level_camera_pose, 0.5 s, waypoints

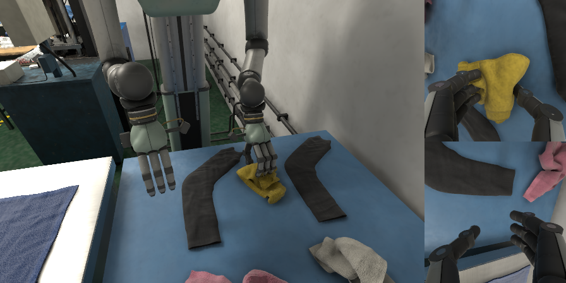R -134 396 353, 14 93 -35, 33 -37 -87, 50, tips 0 -35 145, 23 32 146, 0 33 147, -23 33 146. L 134 500 491, 8 87 -49, -42 47 77, 50, tips 0 37 145, 23 -32 146, 0 -31 147, -23 -31 146. Base. Camera 1378, -1 62 78, 100 2 0
R466599338514593465533463413050t500500500i500500500m500500500r500500500 L534625373508587451458547577050t500500500i500500500m500500500r500500500 B500500500

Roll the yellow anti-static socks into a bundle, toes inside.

Rt500499500i500501500 L533625373510581443458555572050t500499500i500499500m500499500r500499500
